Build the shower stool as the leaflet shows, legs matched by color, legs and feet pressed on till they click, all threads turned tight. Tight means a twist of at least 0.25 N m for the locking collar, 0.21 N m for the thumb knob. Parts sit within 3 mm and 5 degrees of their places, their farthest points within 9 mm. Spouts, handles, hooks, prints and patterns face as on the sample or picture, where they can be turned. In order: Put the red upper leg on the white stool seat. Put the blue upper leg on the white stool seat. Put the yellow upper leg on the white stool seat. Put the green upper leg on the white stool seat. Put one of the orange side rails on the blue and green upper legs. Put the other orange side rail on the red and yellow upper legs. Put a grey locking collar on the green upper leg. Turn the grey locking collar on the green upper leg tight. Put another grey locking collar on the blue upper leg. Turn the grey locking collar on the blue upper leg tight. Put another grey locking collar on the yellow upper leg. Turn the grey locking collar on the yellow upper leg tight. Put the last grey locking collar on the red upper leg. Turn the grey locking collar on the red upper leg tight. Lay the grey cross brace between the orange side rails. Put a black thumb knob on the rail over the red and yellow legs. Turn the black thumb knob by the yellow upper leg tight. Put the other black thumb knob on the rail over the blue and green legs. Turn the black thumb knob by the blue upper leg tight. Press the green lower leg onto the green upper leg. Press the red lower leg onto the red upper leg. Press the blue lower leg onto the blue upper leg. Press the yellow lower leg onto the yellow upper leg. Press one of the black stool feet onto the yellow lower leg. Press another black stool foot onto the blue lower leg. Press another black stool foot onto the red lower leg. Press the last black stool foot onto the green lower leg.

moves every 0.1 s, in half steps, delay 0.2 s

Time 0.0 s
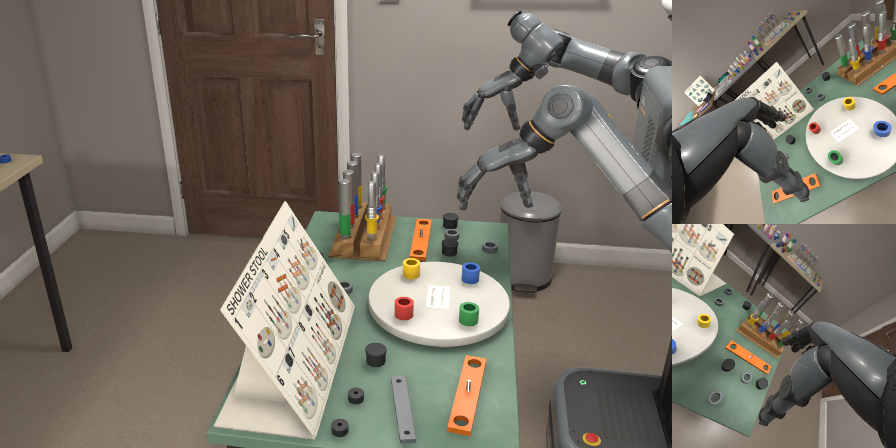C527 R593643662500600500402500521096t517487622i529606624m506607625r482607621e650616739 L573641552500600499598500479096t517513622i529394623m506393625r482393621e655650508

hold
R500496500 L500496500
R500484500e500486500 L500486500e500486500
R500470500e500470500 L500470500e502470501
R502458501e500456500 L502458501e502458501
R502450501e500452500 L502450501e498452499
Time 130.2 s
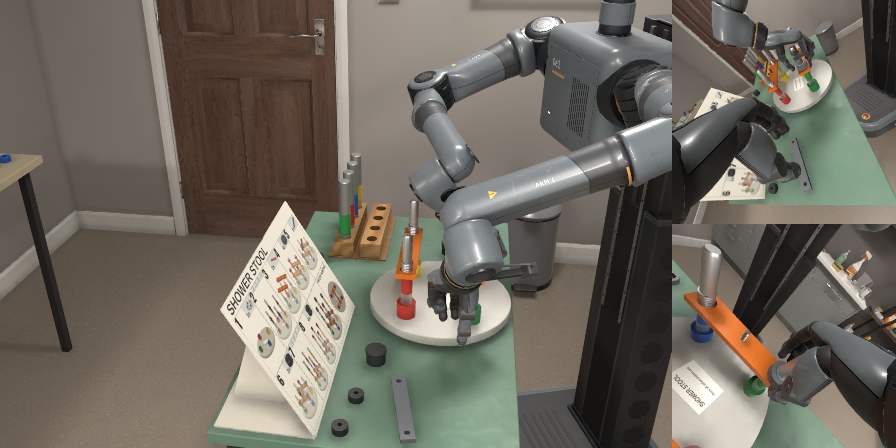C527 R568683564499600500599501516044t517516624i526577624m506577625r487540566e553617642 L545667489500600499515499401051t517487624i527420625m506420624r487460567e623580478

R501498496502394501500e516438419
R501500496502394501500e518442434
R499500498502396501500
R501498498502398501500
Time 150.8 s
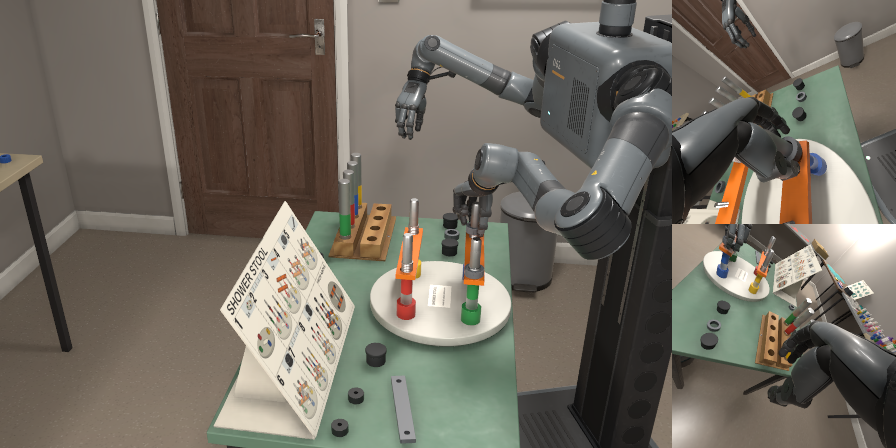C527 R551667722500600500447500415049t516514623i527580624m506580625r487540567e638643712 L574682605500600499531499405045t516484624i526423625m506423624r487460566e598626495

Li500502500m500501500
L505498497500504500500i499507500m500507500
L508496494500510500500t500497499i500505500m500506500
L507498492500516500500t501483497i500506499m500506498r500500499
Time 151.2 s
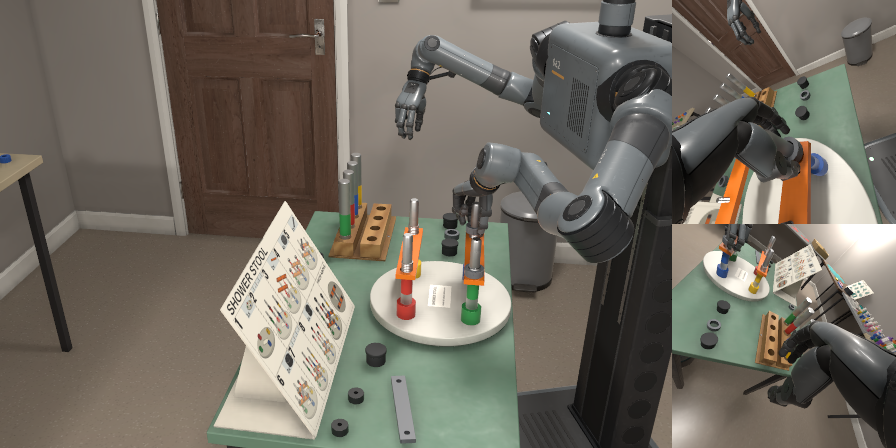C527 R550668722500600500447500415049t516514623i527580624m506580625r487540567e638643712 L574682605500600499533500406045t517484624i526423625m506423624r487460566e599627495

L504498493501520498500t503467491i499513497m500512496r500500497
L502498494501538498500t500502500i500503500m500499500r500500501
L501500498500558500500t500492499i500506499m500507499r500500501
L499502498500576500500t502475492i499515496m500515495r500499498
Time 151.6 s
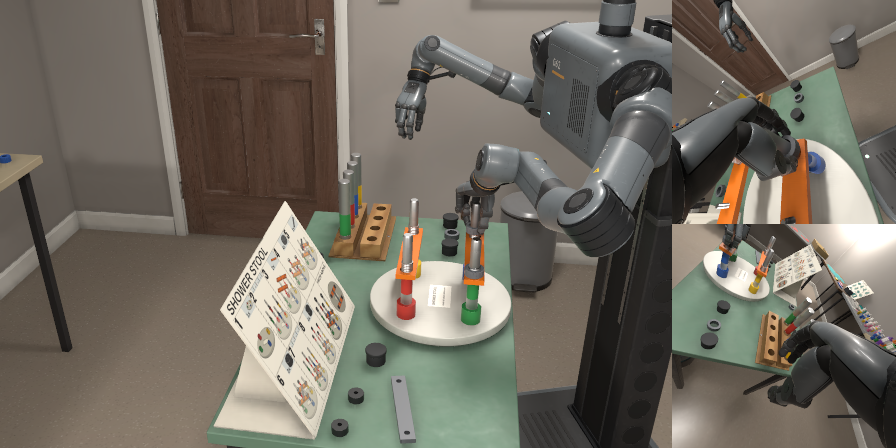C527 R551668722500600500447500415049t516514623i527580624m506580625r487540567e638643712 L575681604500600499523499403030t517475623i526429624m506428624r487460565e598623493

L499500496498590499500t505459482i498522492m500522491r500500497
L497500495498598499500i498521493r500500497
L499500498499600498500t504460483i498523493m500523491r500500497
L499500498499600498500t504462483i498522493
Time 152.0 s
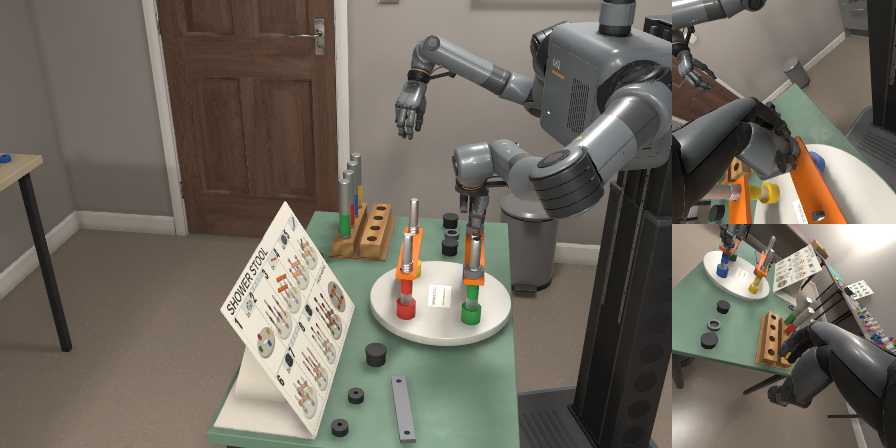C527 R551668723500600500447500416049t516514623i527580624m506580625r487540567e639643712 L575682604499600499469499405028t517475623i526430624m506429624r487459564e584608499

L499502498500602500500t504465485i498520494m500521492r500500497
L498502499500602500500t504468488i499517495m500518494r500500497
L500502500498600499500t504472491i499515496m500516495
L501502498498600499500t504474492i499514497r500499498
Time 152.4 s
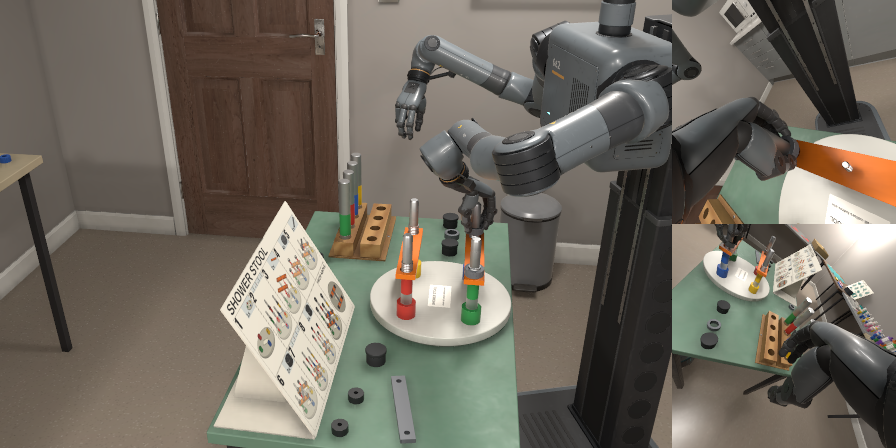C527 R551668722500600500447500415049t516514623i527580624m506580625r487540567e639643712 L575682604499600500412499453028t516475623i526431624m506429624r487459561e573607514

L501502498498600499500t503476493i499512497m500514495
L501502498498598499500t503478493i499510497m500512496r500499499
L501502498500600500500t503479494i499509497m500511496r500499499
L501502498500602500500t502480495i499508498m500510497r500499499
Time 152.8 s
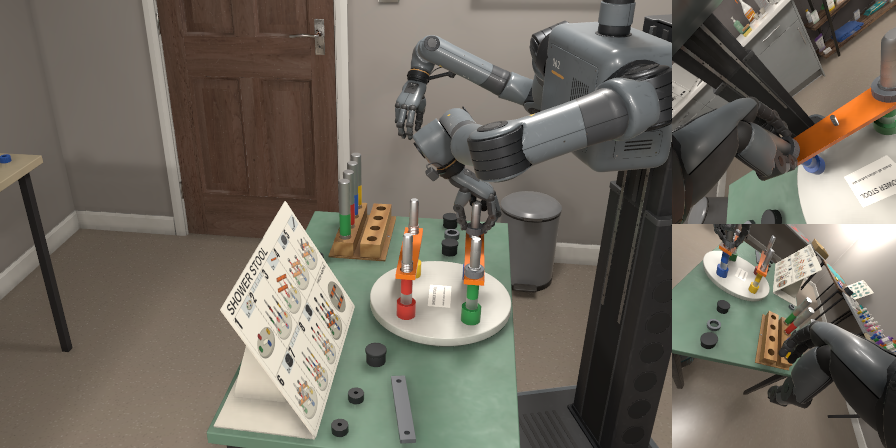C527 R550668723500600500447500415049t516514623i527580624m506580625r487540567e638643712 L574682604500600500403500525029t516476623i525432625m506430624r487459558e566608532

L501502496499600502500t502477493i499510497m500511496
L503502497499600502500t503475492i499511497m500512495
L503502497498600499500t503473492m500513496
L503502497498590499500t503469490i499513497m500514495
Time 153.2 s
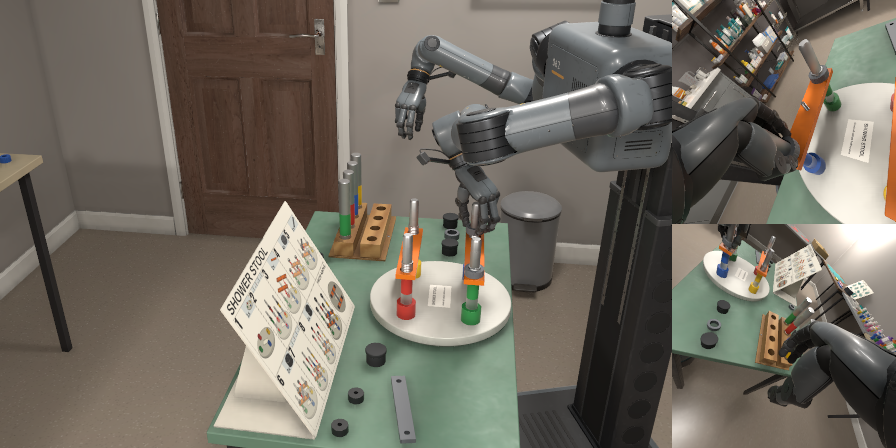C527 R550668723500600500447500415049t516514623i527580624m506580625r487540567e638643712 L574682604500600500446500584029t517477623i525432624m506430624r486457557e564606544

L504504495500576500500t503468489i499513496
L502504494500548500500t502469490
L502502494500520500500t502471490i499512496m500513495
Lt502472491i499511497m500512495
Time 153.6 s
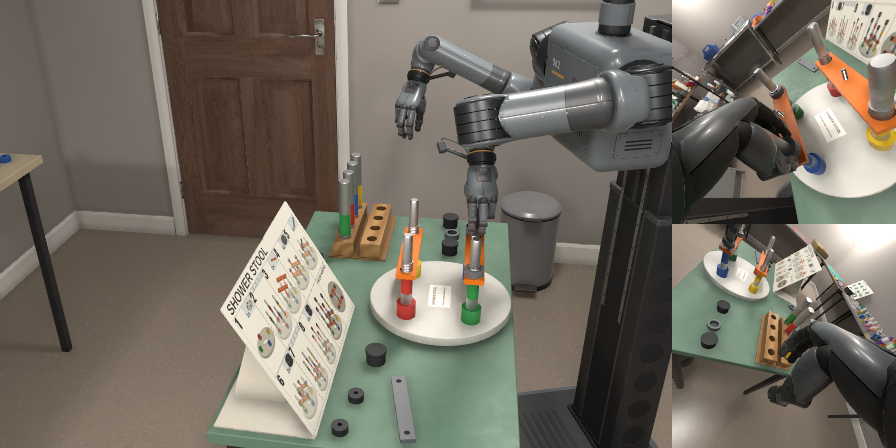C527 R551668723500600500447500415049t516514623i527580624m506580625r487540567e638643712 L574682605500600500510500599029t518477623i525433624m506431624r486457557e563601550

Lt501473492i499510497m500511496
L501500498500500500500t501477494i499508498m500509497
L501500496t500490498i500504499m500504499
L502502492499498502500t500501500i500500499m500500499e499488504
L502500492t500501500i500499500m500499500e498476508
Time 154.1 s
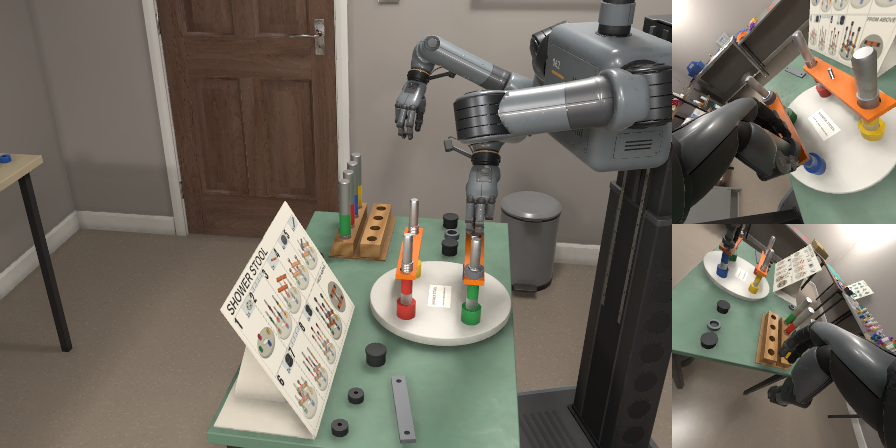C527 R550668723500600500447500415049t516514623i527580624m506580625r487540567e638643712 L574682605500600500520500598029t518477623i525432624m506431624r486457557e563600551

L504500495500496500500t500500499i500498500m500498500e498474512
L503500497502476501500t500500499i500497500m500497500e498468512
L501500498502448501500t499502500i500495500m500495500e500482508
L499500498502424501500t499503500i501493500m500494500r500501505
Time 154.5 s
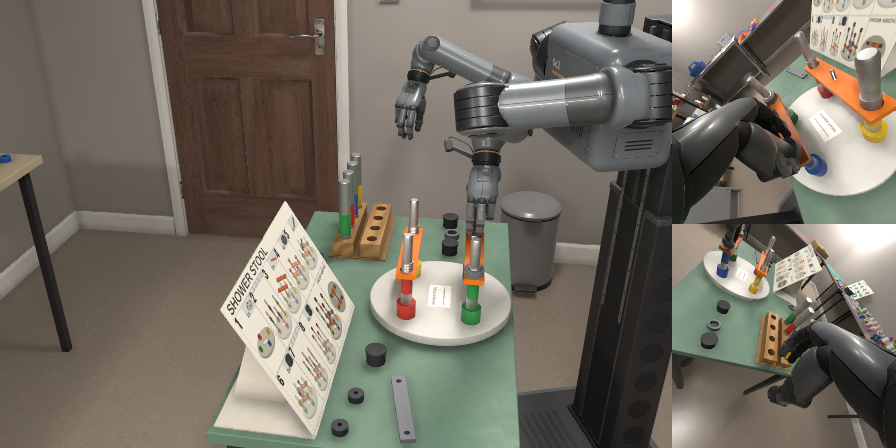C527 R550668723500600500447500415049t516514623i527580624m506580625r487540567e638643712 L575682604500600499518501598034t518482623i526431624m506430624r486457557e563596552

L498500499500410500500
L500502500500406500500t499500500r500501505
L501502498500404500500r500501505e502520459
L501500498500404500500r500501505
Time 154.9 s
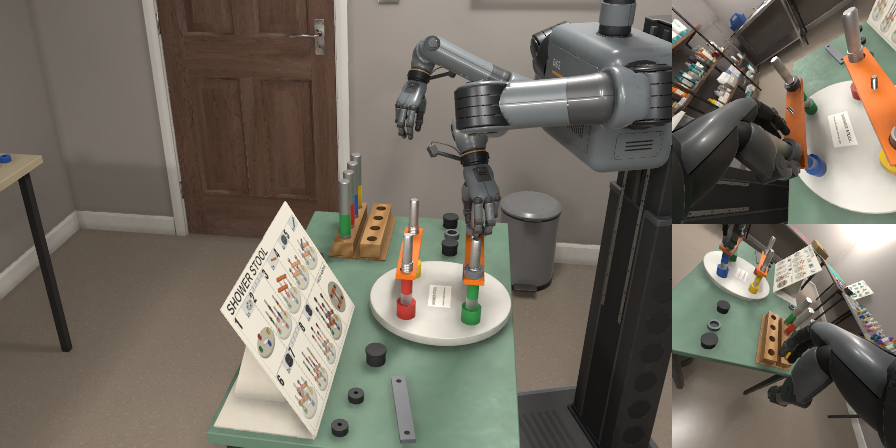C527 R551668722500600500447500415049t516514623i527580624m506580625r487540567e638643712 L575682604500600500468500595044t517485623i526424624m506424624r487458560e563597550

L502498499502402501500
L502500499502402501500
L501500498500404500500
L501500498500404500500
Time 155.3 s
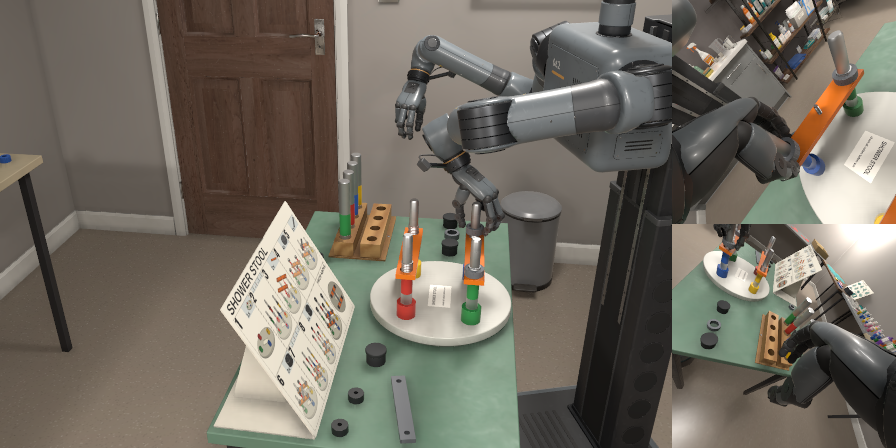C527 R550668723500600500447500415049t516514623i527580624m506580625r487540567e638643712 L575682604500600500413500549044t516484623i526424624m506423624r487460566e564601539

L500500500500404500500
L502500499502406501500
L502500499501404502500e538488417
L502500499499404502500
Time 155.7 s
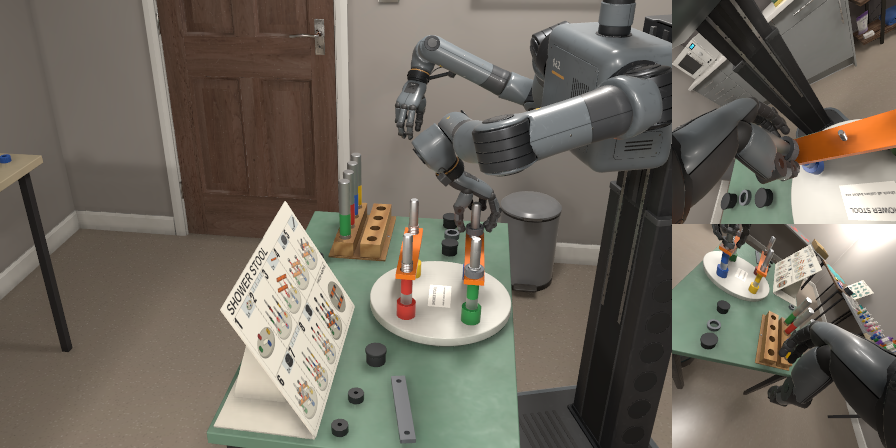C527 R550668722500600500447500415049t516514623i527580624m506580625r487540567e638643712 L575682604500600499402500478044t516484623i526424624m506423624r487460566e568603522

L502500499500404500500e539478433
L502500501502414501500
L502498501502428501500
L504498501502456501500
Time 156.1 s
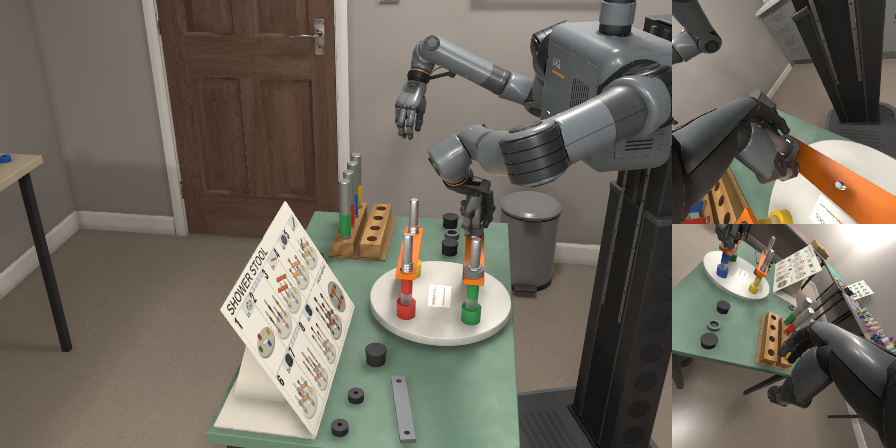C527 R551668722500600500447500415049t516514623i527580624m506580625r487540567e638643712 L575682603500600498442499419044t516484623i526424624m506423624r487460566e576600506

L504500501502482501500
hold
hold
L500500500499502502500t500498500m500501500
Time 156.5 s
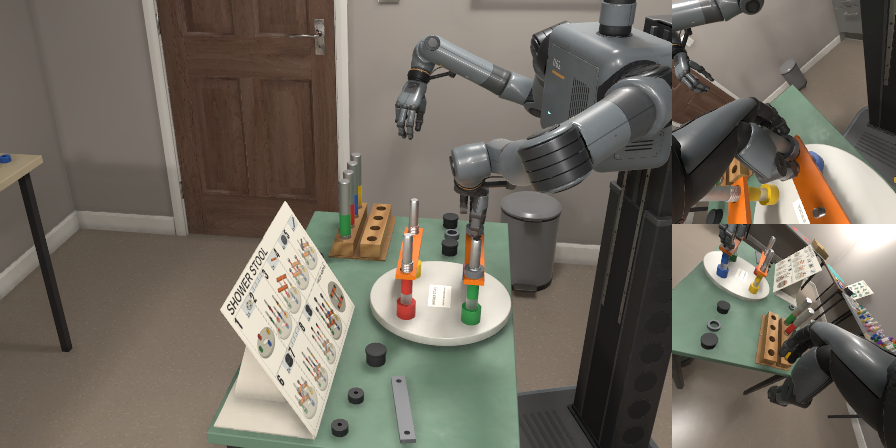C527 R551668722500600500447500415049t516514623i527580624m506580625r487540567e638643712 L575682604500600500475500403044t516484623i526424624m506423624r487460566e582600500

L502500501499506502500t500493500i499506500m500507500
L502500501500510500500t500495500i500505500m500505500
L499500502500514500500t501486498i500506500m500505499r500500499
L498502499500522500500t503473492i499511498m500512496r500500497
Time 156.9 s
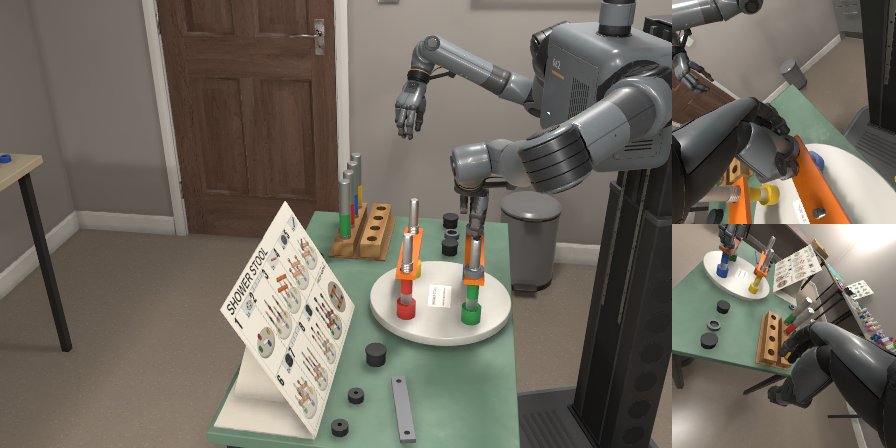C527 R551668722500600500447500415049t516514623i527580624m506580625r487540567e638643712 L575682604500600499473499404040t516482623i526425624m506425624r487460566e581600500

L499502498500540500500t504465487i499516496m500516494
L498502499500562500500m500517494r500500497
L498500501498582499500i499517495m500517493r500500497
L498500501498596499500t504464484i499518494m500519492r500500497
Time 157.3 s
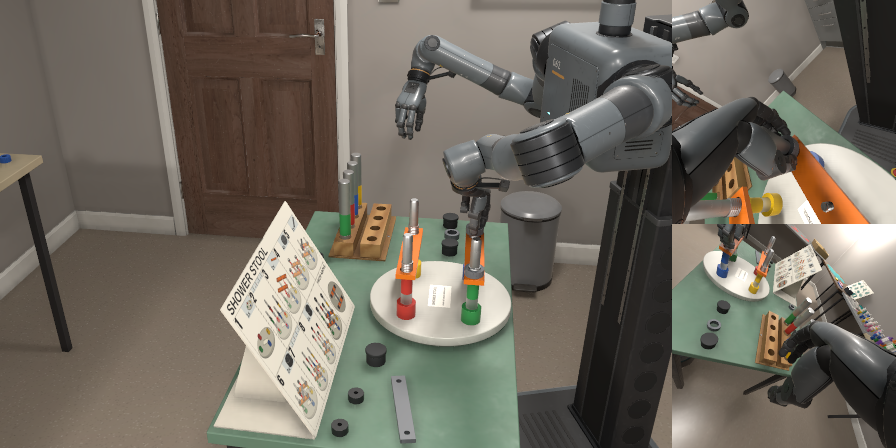C527 R551668722500600500447500415049t516514623i527580624m506580625r487540567e638643712 L575682604500600500456500410029t517474622i526429624m506427624r487459564e578598504

L499502502500602500500t504465485i499518495m500519493r500500497
L499502502500604500500t504466486i499516495m500518493r500500497
L501502502498604499500t504468487m500517494
L501502502498604499500t503469488i499515496m500516494r500499498
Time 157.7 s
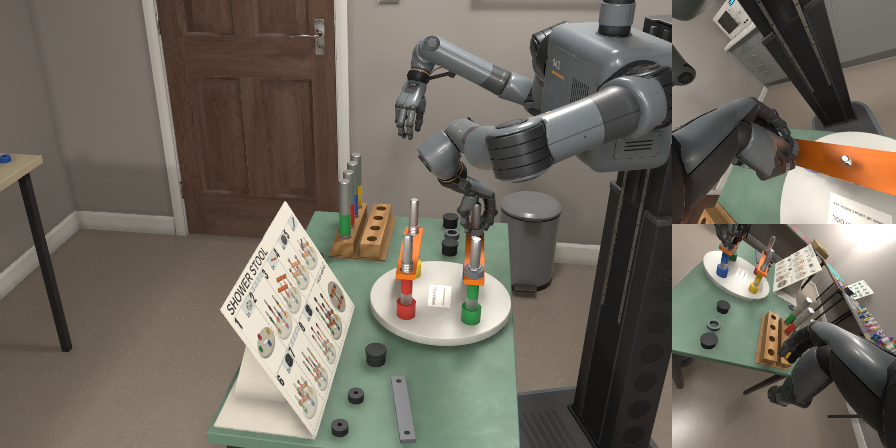C527 R550668722500600500447500415049t516514623i527580624m506580625r487540567e638643712 L575682604500600500409500458029t517474623i526430624m506428624r487459560e571602517

L502502501498604499500t503471489i499514497m500515495
L504502501498604499500i499513497r500499499
L504502499500604500500t503472489m500514495r500499499
L504502499500604500500t503472490i499512496r500499499
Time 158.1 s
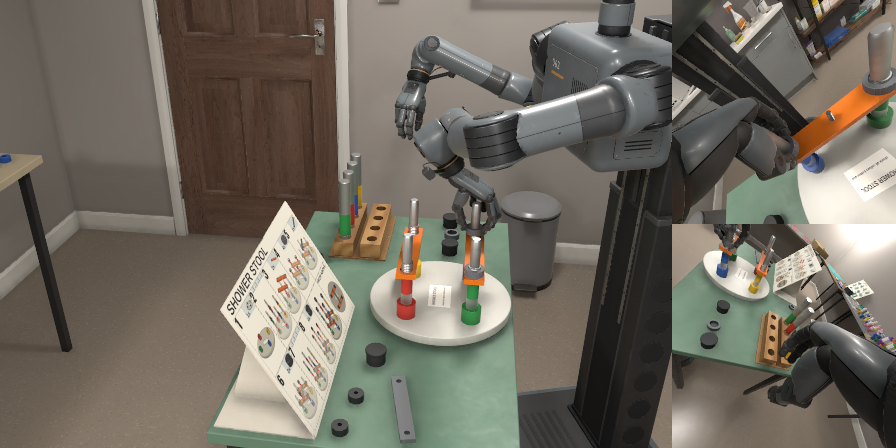C527 R550668723500600500447500415049t516514623i527580624m506580625r487540567e638643712 L574682604500600500406500534029t517474623i526430624m506428624r487459558e565604535

L505502497498604501500t502474491i499511497m500512496
L505502497498604501500t502473491
L505502497500600500500t502472490m500512496
L506502495500592500500
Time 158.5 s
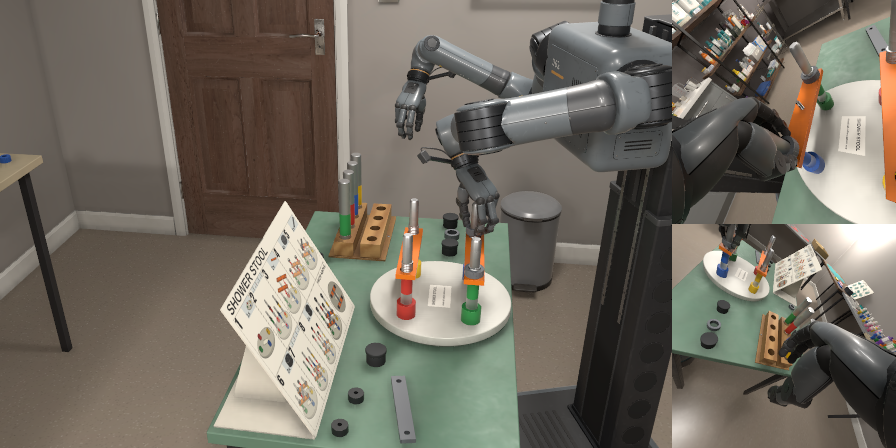C527 R550668723500600500447500416049t516514623i527580624m506580625r487540567e638643712 L574682605500600500456500590029t517475623i526431624m506428624r486457557e563603548

L504500493499572502500
L504500493498540501500t503471490i499512497m500513496
hold
L499500496500502500500
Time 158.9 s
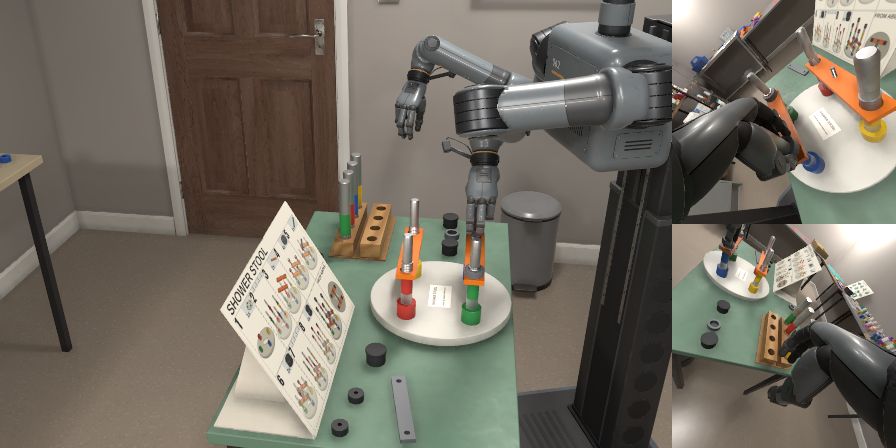C527 R551668723500600500447500416049t516514623i527580624m506580625r487540567e638643712 L575682605500600500520500598029t517475623i526430624m506428624r486457556e563598552

hold
hold
L501500496t501481495i500508498m500509497e500492506
L499498496t500495499i500502499m500502499e500482508
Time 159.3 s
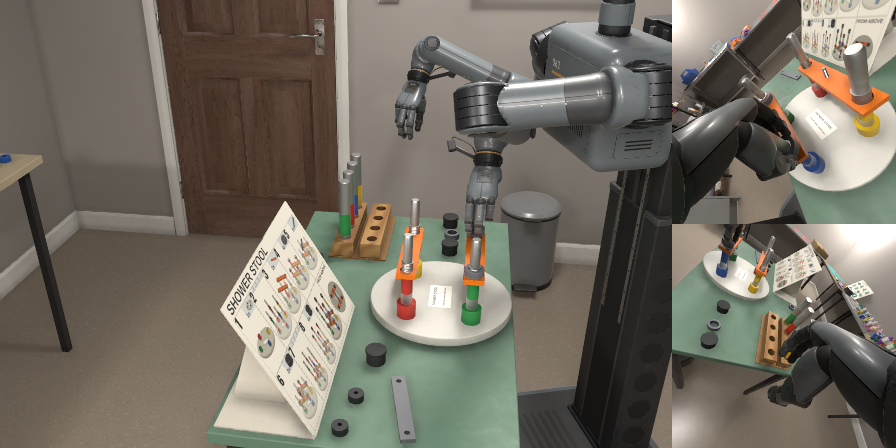C527 R550668723500600500447500415049t516514623i527580624m506580625r487540567e638643712 L575682605501600500526500597029t517475623i526430624m506428624r486457556e563597553

Lt500501500i500499500m500499500e500480508
L499498496499494502500t500501500i500498500m500498500e499482504
L499498496501468502500t500500499i500498500m500498500e500498500
L499498498501438502500t500500499i500497500m500497500
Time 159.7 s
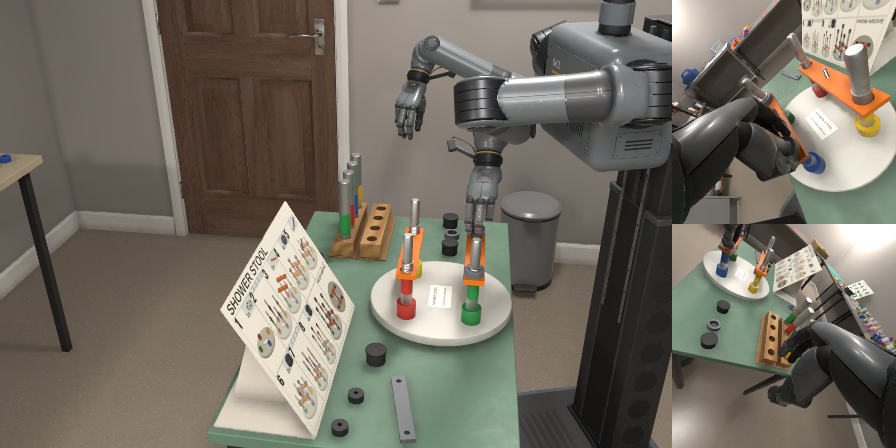C527 R550668723500600500447500415049t516514623i527580624m506580625r487540567e638643712 L575682605501600499526500597032t517478623i526430624m506428624r486457556e563594554

L499500498499414502500t500505500i500495500m500495500r500501502
L499500498500398500500t500506501i500496501m500497501r500501505
L500500500502392501500t500504501m500499500r500501505e502528459
L500500500500392500500r500501506
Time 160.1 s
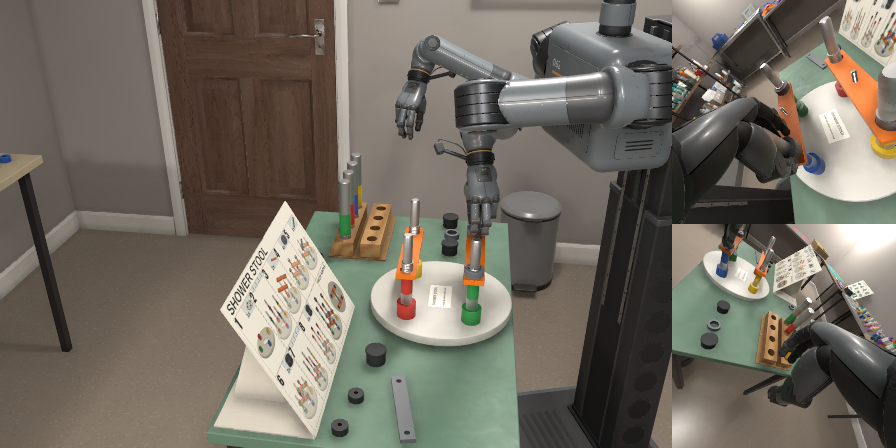C527 R551668722500600500447500415049t516514623i527580624m506580625r487540567e638643712 L575682604499600500485500599038t517480622i526426624m506424624r487458557e563597552

L501500498500392500500r500501505
L501500498502392501500r500501504
L501500498502392501500
L501502496500392500500r500500501
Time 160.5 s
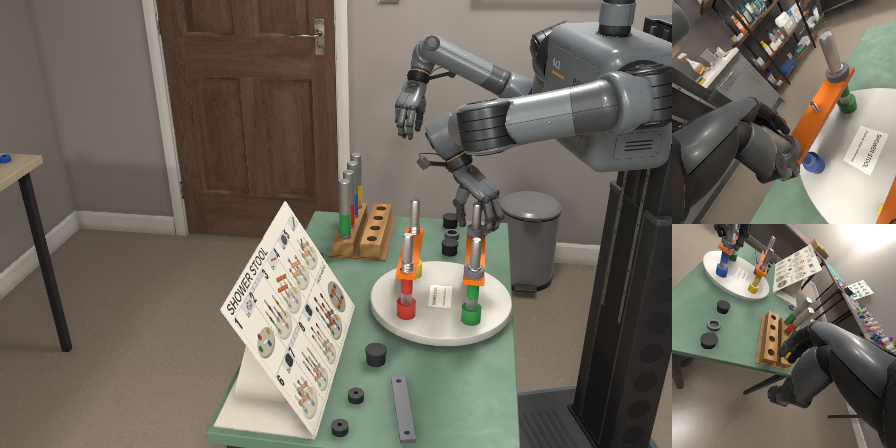C527 R550668723500600500447500415049t516514623i527580624m506580625r487540567e638643712 L575682604500600499417500556044t517484623i526424625m506423624r487459564e564602541

L502502499500394500500i500499500
L502500499502392501500e536494409
L502500499502394501500
L502500499502396501500
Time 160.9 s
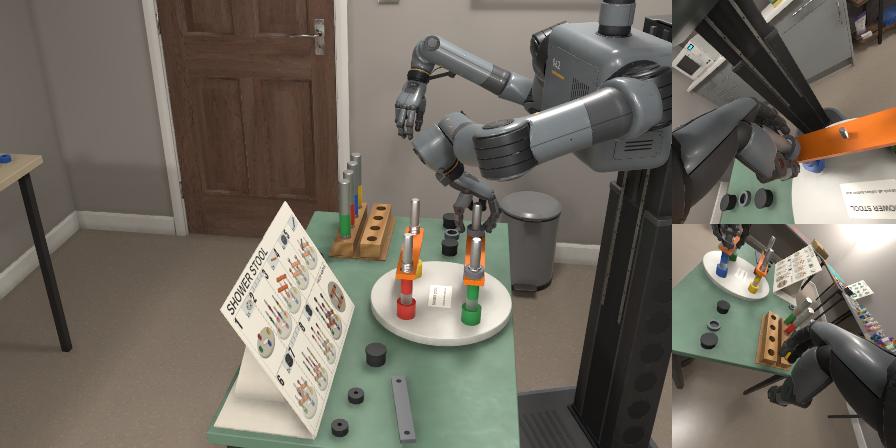C527 R550668722500600500447500415049t516514623i527580624m506580625r487540567e638643712 L575682604500600499403500478044t517484623i526423625m506423624r487460566e569606522

L504500499501406502500
L504498501501424502500
L503498503502456501500
hold
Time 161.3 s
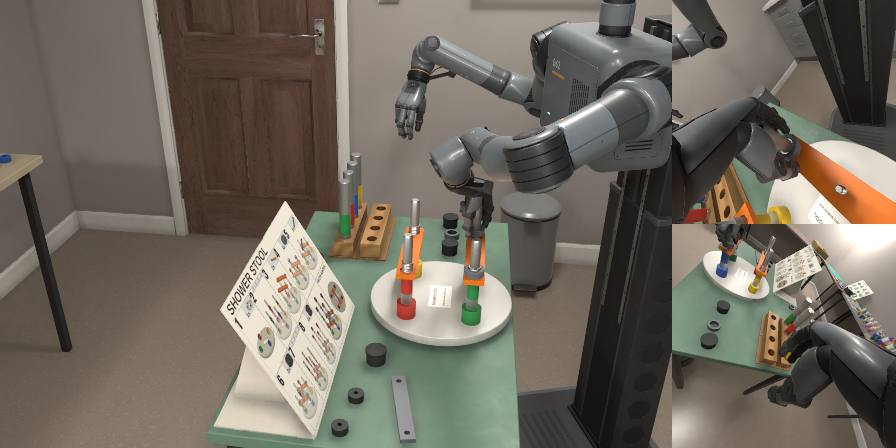C527 R551668722500600500447500415049t516514623i527580624m506580625r487540567e638643712 L575682604500600499446499416045t517484623i526423625m506423624r487460566e578602505

L502500501500498500500
hold
hold
Lt500497500i500503500m500502500
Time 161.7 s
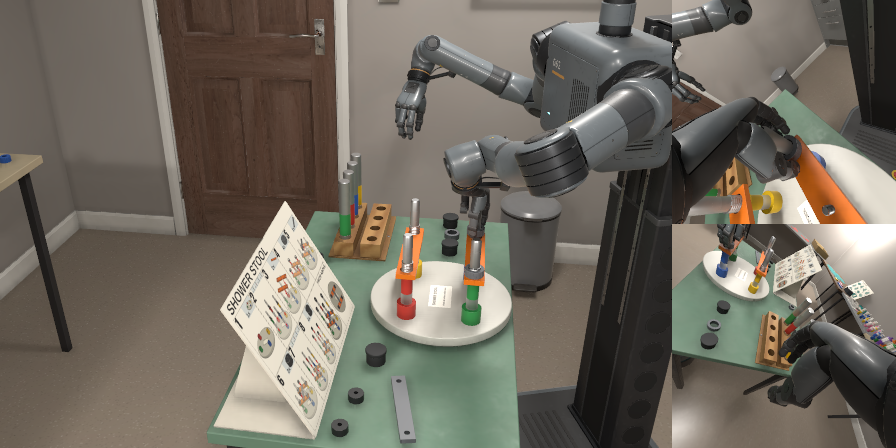C527 R550668722500600500447500415049t516514623i527580624m506580625r487540567e638643712 L575682604500600499464499407045t517484623i526423625m506423624r487460566e581602501

L501502502500506500500t500491500i499508500m500508500
L501502504500512500500t500496500i500502500m500501500
L499502504500516500500t501482496i499508498m500508498r500500498
L499502504500524500500t503468490i499515496m500513495r500500497
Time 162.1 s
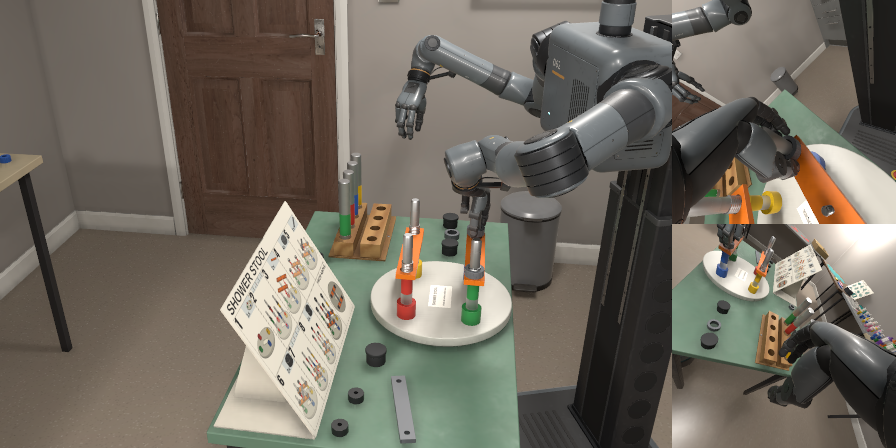C527 R551668722500600500447500415049t516514623i527580624m506580625r487540567e638643712 L575682604500600499462500407038t517481623i526426625m506426624r487460566e580602502

L499500504500544500500t505457482i498520494m500519493r500500497
L501500504500564500500i498520494r500500497
L501500504500584500500t505458481i498523493m500519493r500500497
L499500504500598500500r500500497
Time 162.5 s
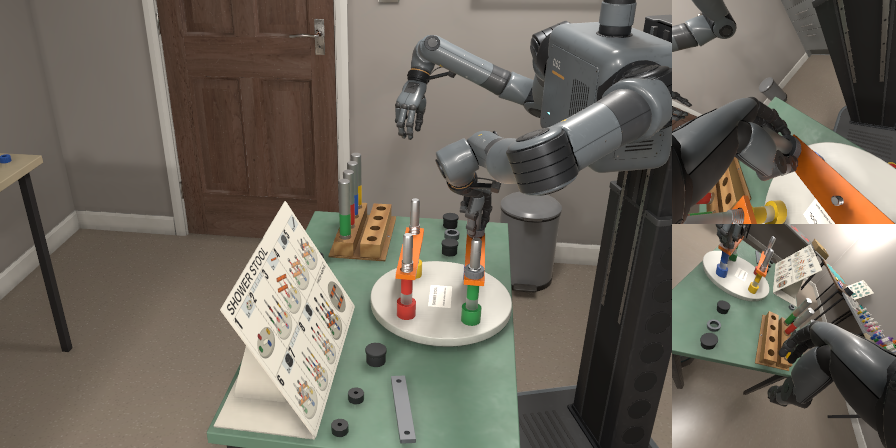C527 R551667722500600500447500415049t516514623i527580624m506580625r487540567e638643712 L575683604500600499444499417029t517476623i526429624m506431623r487460564e577603506

L499500504500606500500t504460483i498522493m500518493r500500497
L499502504500606500500t503464486i498520494m500516494
L499502502500604500500t503467488i499518495m500515495r500499498
L499500502498606499500t503470489i499517495m500513495r500499498
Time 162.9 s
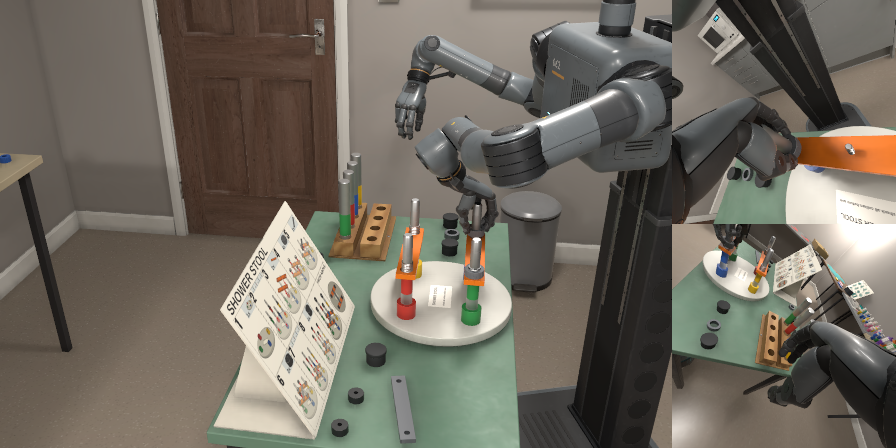C527 R550668722500600500447500415049t516514623i527580624m506580625r487540567e638643712 L575682604499600500404499472029t517475623i526429624m506430624r487460560e570606520

L499502502498606499500t503471491i499516496m500513496
L499502502500606500500t502473491m500512496r500499499
L498500501499606502500
L498502501499606502500t502474492i499515496r500499499
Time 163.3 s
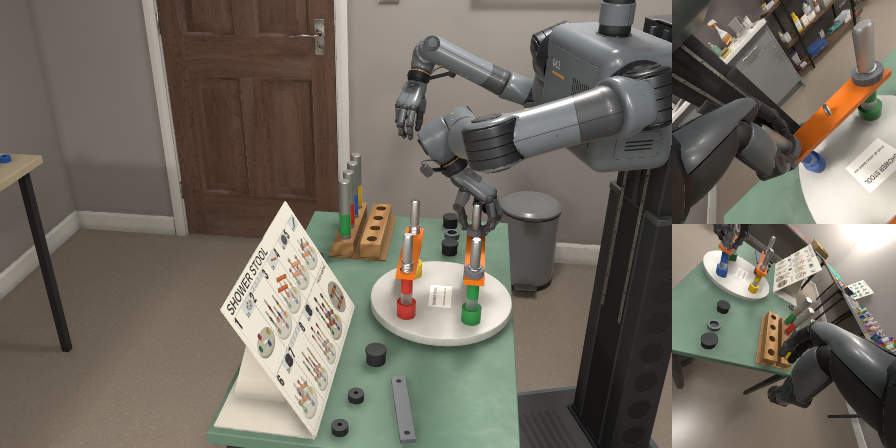C527 R551668723500600500447500416049t516514623i527580624m506580625r487540567e639643712 L575683605500600500412500548029t517475623i526429624m506430624r487459557e565607538

L498502501500604500500
L498500501498602499500
L498500501499592502500
L498500501499576502500
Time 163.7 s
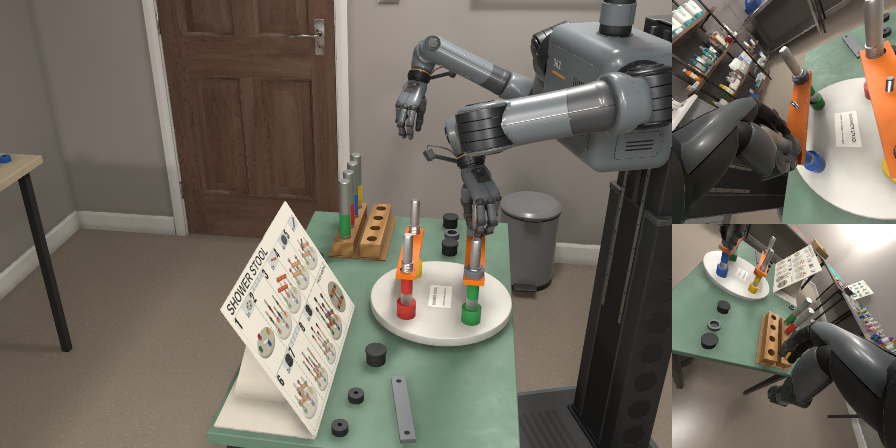C527 R551668722500600500447500415049t516514623i527580624m506580625r487540567e638643712 L575683605500600500472500596029t516475623i526429624m506430624r486458556e563604549

L498500501500544500500t504473491i499516496
hold
L496500501
Lt505471490m500514495
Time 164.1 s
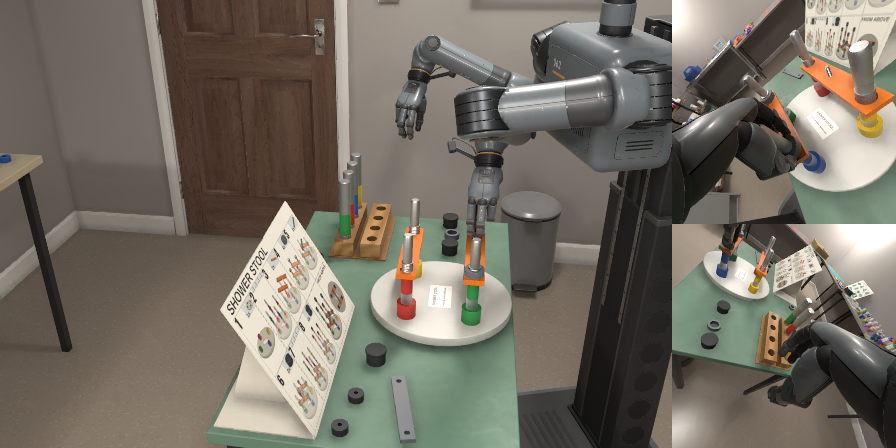C527 R551667722500600500447500415049t516514623i527580624m506580625r487540567e638643712 L575683605500600499525501597030t516475623i526429624m506430624r486457556e563599553

L500500500500500500500t503478493i499512497m500511496
L498500501t501492498i500504499m500504499e499494502
L496498501t500501500i500499500m500499500e499480510
Lt500501500i500499500m500499500e499478510
L496496501501494502500t500501500i500498500m500498500e500480508
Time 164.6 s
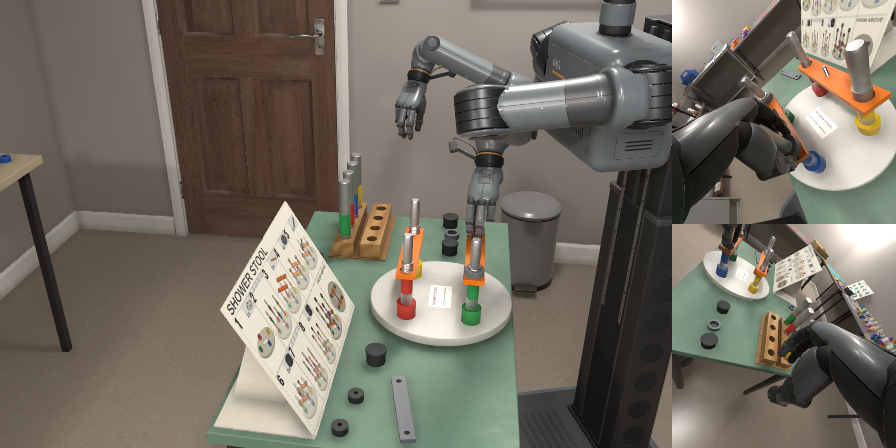C527 R551668722500600500447500415049t516514623i527580624m506580625r487540567e638643712 L575683605501600499526500596031t516476623i526428624m506429624r486457556e563598553

L496498501501468502500t500502500i500498500m500498500
L498500501499436502500t500507500i500495500m500495500r500501502
L500500500500412500500t501506500i500497500m500494500r500501505
L501500498500400500500t501504500m500496500r500501505
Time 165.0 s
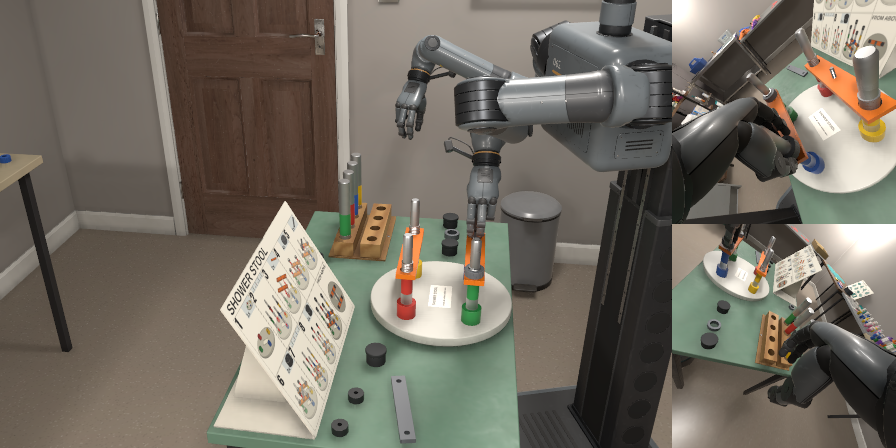C527 R551668723500600500447500415049t516514623i527580624m506580625r487540567e638643712 L575682605499600500510500599037t516479623i526426624m506426624r486458556e563595554

L501500498500394500500t501500500m500501500r500501506e502524459
L501500498502394501500m500502500r500501505
L501500498502394501500r500501504
L502500499500394500500
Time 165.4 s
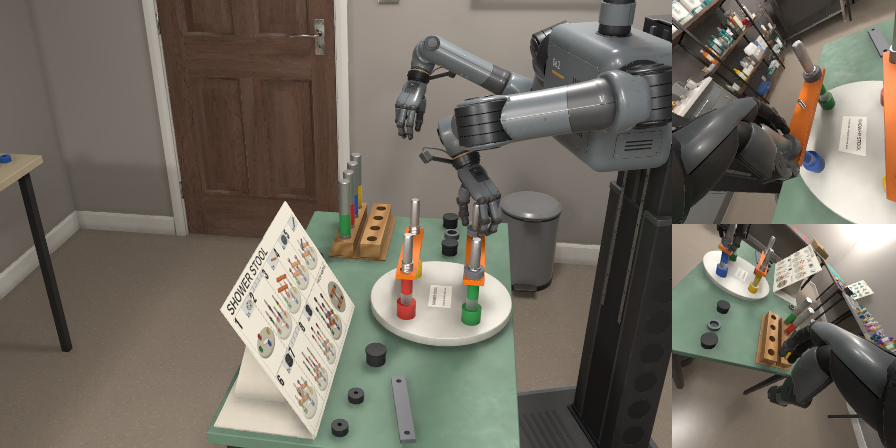C527 R551668723500600500447500416049t516514623i527580624m506580625r487540567e638643712 L575682605500600500439500579044t517484623i526423624m506422624r487459563e563602548

L501500498500394500500r500500501
L501500498502394501500
L502500499502394501500
L502500499502394501500
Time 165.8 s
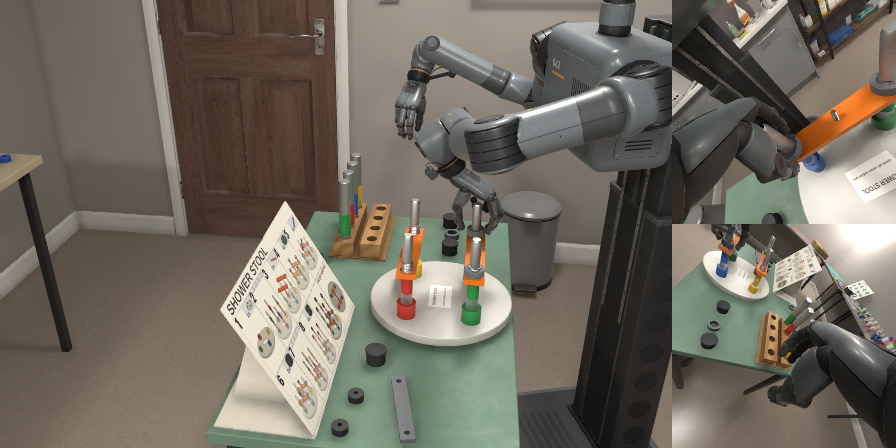C527 R550668723500600500447500415049t516514623i527580624m506580625r487540567e638643712 L575682605499600499401499511044t517483623i526423624m506423624r487460566e566606533

L502500501502394501500e543494408
L502498501502396501500
L502498501502406501500
L504500501502424501500
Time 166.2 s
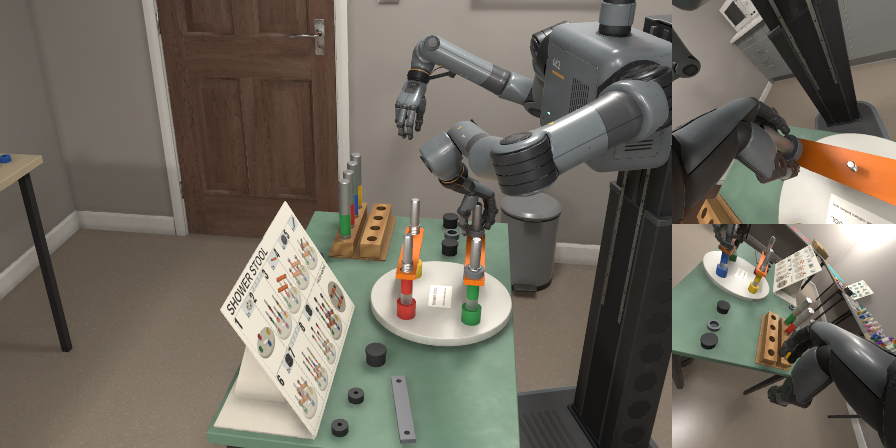C527 R550668722500600500447500415049t516514623i527580624m506580625r487540567e638643712 L575683605500600499423499436044t517483623i526423624m506423624r487460566e573607513

L504500501502458501500e519490472
L504498501502486501500
hold
hold
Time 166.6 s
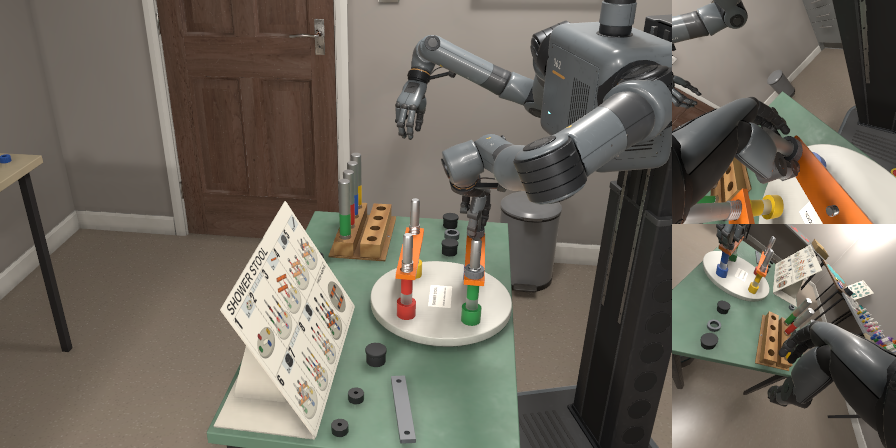C527 R551667722500600500447500415049t516514623i527580624m506580625r487540567e638643712 L575682605500600500460500408044t517483623i526423624m506423624r487460566e581605502

Lt500498500i500502500m500502500
L501502498500506500500t500492500i499508500m500508500
L501504498500510500500t500496500i500502500m500501500
L498504499500516500500t501483497i499507499m500506498r500500498
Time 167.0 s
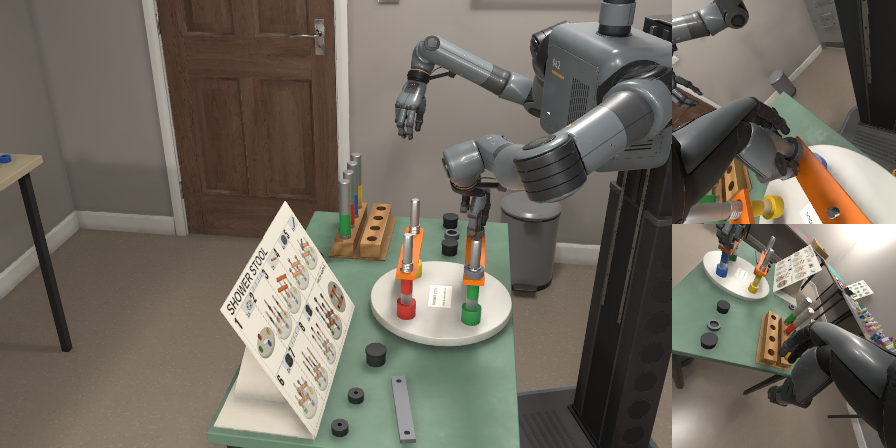C527 R551668722500600500447500415049t516514623i527580624m506580625r487540567e638643712 L575682605500600500459500409041t517482623i526425625m506424624r487460566e581605502

L498502499500524500500t503469490i499513496m500512495r500500497
L499500502500544500500t505459483i498519494m500518493r500500497
L499500502500564500500i498520494r500500497
L501500504500584500500t505459482i498523493m500520493r500500497
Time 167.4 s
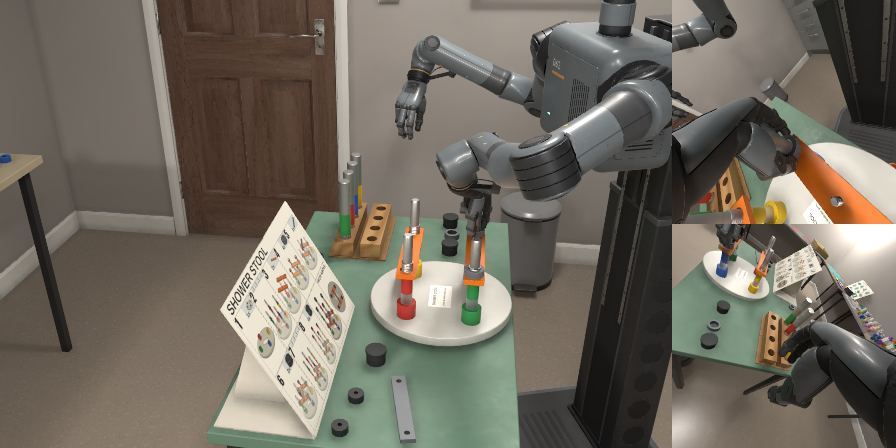C527 R550668722500600500447500415049t516514623i527580624m506580625r487540567e638643712 L575683604500600500446500416030t517476623i526428624m506429623r487460564e579605504

L501502504500598500500r500500497
L501502502498604499500t505460483m500519493r500500497
L499502502498604499500t504463485i498521494m500517494
L499502502500602500500t504465487i498519495m500516495r500499498
